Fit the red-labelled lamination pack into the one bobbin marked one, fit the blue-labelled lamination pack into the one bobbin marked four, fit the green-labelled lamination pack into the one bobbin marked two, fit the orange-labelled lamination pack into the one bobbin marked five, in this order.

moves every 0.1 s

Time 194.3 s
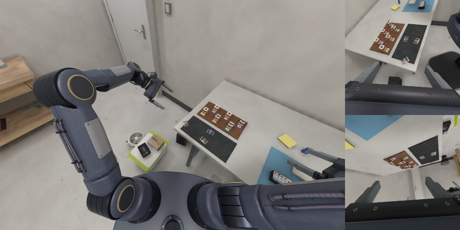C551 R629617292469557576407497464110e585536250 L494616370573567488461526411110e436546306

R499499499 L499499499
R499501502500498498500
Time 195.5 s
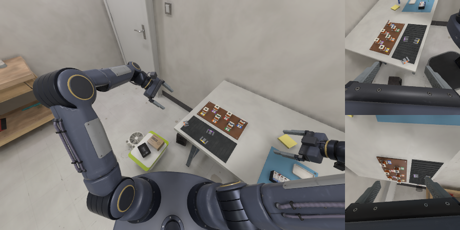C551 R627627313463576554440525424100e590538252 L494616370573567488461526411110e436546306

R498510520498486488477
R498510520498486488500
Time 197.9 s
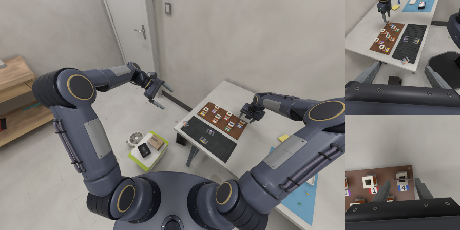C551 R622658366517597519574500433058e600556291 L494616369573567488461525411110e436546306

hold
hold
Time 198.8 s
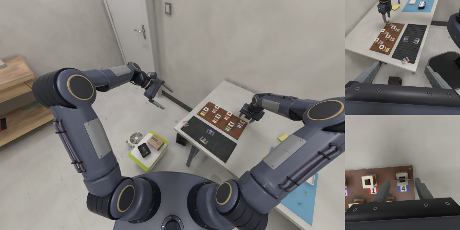C551 R622658366518596520575500433058e600556291 L494616369573567488461525411110e436546306

R500507500
R501514501
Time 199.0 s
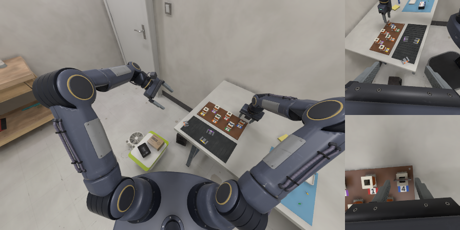C551 R623659366518596520575500433058e600557292 L494616370573567488461526411110e436546306

R501516501
R500513500
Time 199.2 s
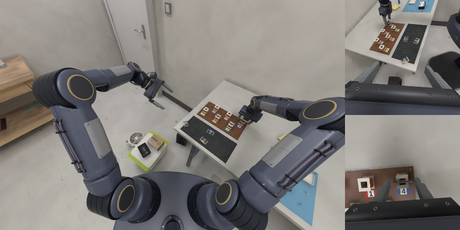C551 R623663367518596519574500433058e601559294 L494616369573567488461525411110e436546306

R499507499
R499501499
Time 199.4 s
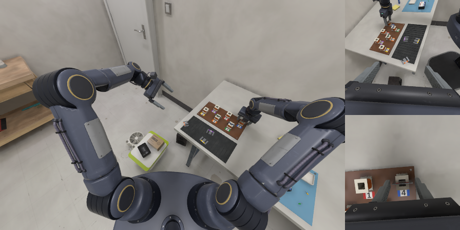C551 R623665367518596520574500433058e601560294 L494616369573567488461525411110e436546306

hold
R500499499500500500478
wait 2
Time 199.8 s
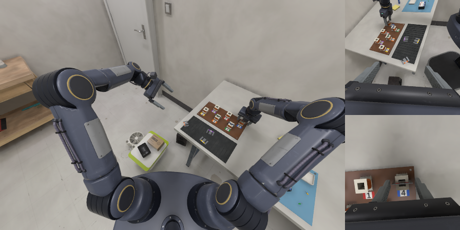C551 R623665367518596519574500433058e601560294 L494616369573567488461525411110e436546306

hold
hold
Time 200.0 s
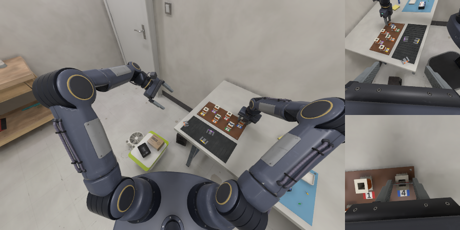C551 R623665367518596520575500433047e601560294 L494616369573567488461525411110e436546306

R499499499
hold
hold
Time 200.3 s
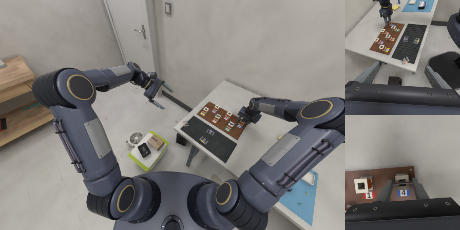C551 R623665367518596519575500433047e601560295 L494616369573567488461525411110e436546306

R500494499
R500488499
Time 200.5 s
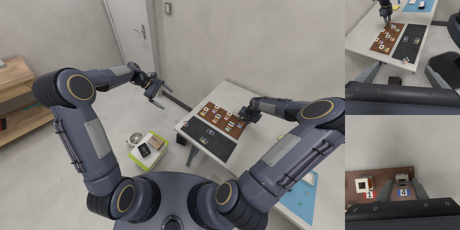C551 R623664367518597519575500433047e601559294 L494616369573567488461525411110e436546306

R500481499
R498477500
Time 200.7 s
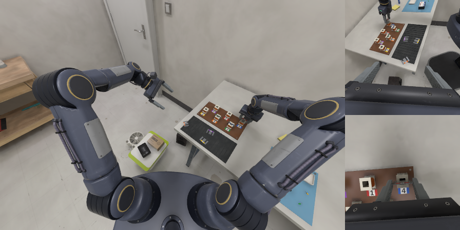C551 R623659367518596520575500433047e601558293 L494616369573567488461525411110e436546306

R492478505
R485483513
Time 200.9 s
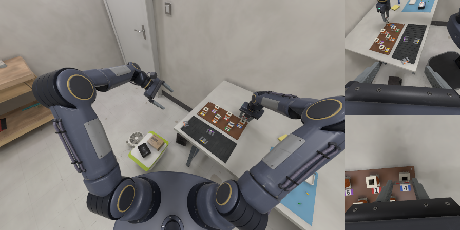C551 R621655369518596520575500433047e599556292 L494616369573567488461526411110e436546306

R477489521
R470495527e491508519
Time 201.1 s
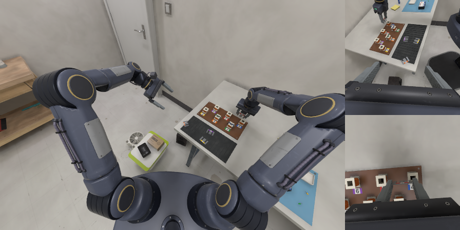C551 R615653374518597519574500433047e597556294 L494616370573567488461525411110e436546306

R469500527
R472503524
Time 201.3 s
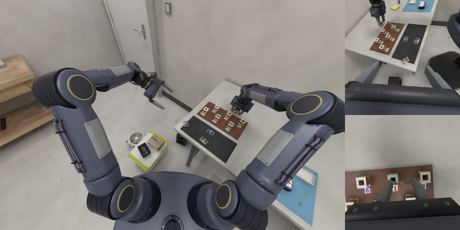C551 R608654380518597519574500433047e595558299 L494616369573567488461525411110e436546306

R481505515501500500500
R490508507
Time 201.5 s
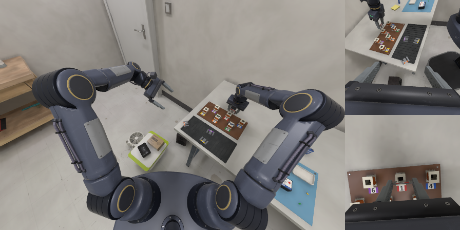C551 R605655383518596520574500433047e593560302 L494616369573567488461525411110e436546305

R497506502
R499501500
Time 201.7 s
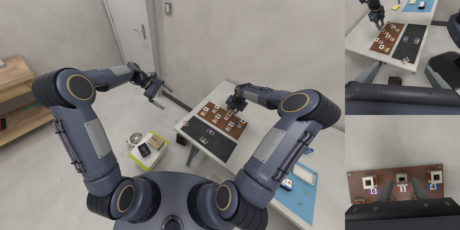C551 R605656383518596520574500433047e593561303 L494616369573567488461526411110e436546305

hold
hold
R500504499
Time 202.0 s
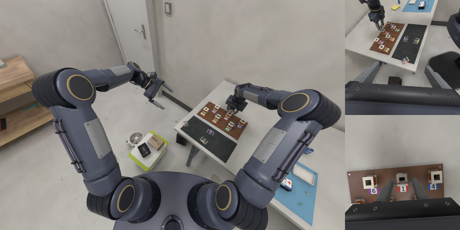C551 R605656383518596520574500433047e593561303 L494616369573567488461526411110e436546305

R500508500
R499507501
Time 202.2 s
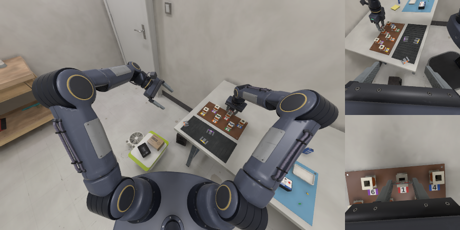C551 R605659383518596520574500433047e593561304 L494616369573567488461525411110e436546306

R497503501
R496501501
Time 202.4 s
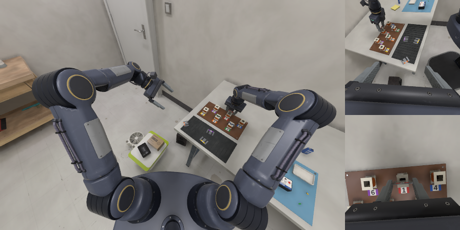C551 R604659384518596520574500433047e593562305 L494616369573567488461526411110e436546306

R497500502
R498499501
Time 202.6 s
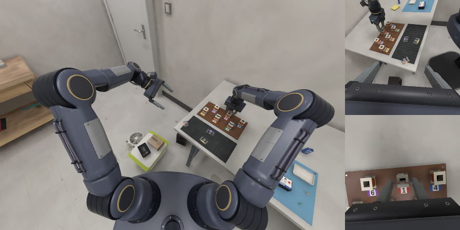C551 R604660384518596519574499433047e592562305 L494616369573567488461526411110e436546306

R500500499
R501500497
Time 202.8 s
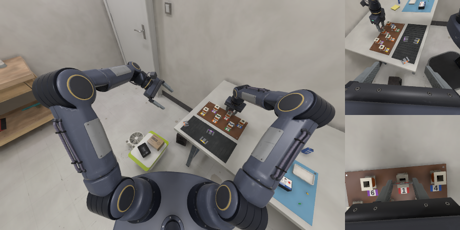C551 R604660384518596520574500433047e593562305 L494616369573567488461525411110e436546306

R502500496
R501501498
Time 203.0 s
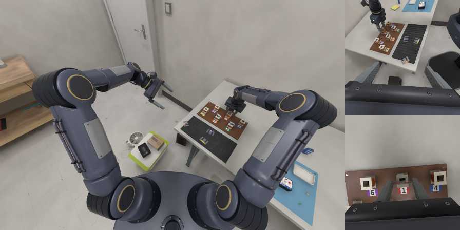C551 R604660383517596520575501433047e593562304 L494616369573567488461525411110e436546305

R499504499
R499508500
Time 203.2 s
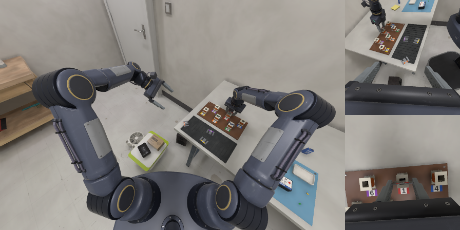C551 R604661383517596520574500433047e593562305 L494616369573567488461526411110e436546306

R499510500
R499509500
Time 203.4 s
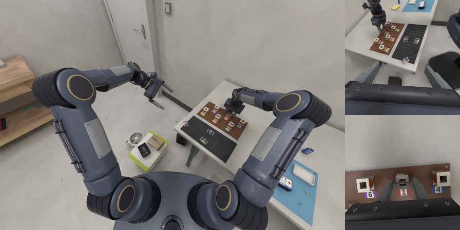C551 R604664384518596520574500433047e593564306 L494616369573567488461525411110e436546305

R500506499
R500503499
